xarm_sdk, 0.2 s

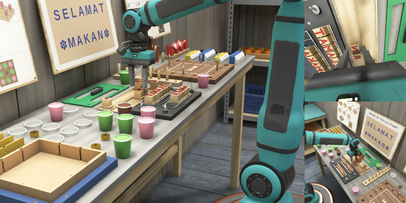R 542 -107 65, 1 0 -100, 100 -6 1, 39. Camera -34 1165 455, 36 -88 -31, -93 -38 -1
arm.set_servo_cartesian([541.7, -107.4, 64.5, 179.6, -0.2, 86.5])
arm.set_gripper_position(302)

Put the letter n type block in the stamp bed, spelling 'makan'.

arm.set_servo_cartesian([541.0, -107.8, 54.5, 179.6, -0.2, 86.5])
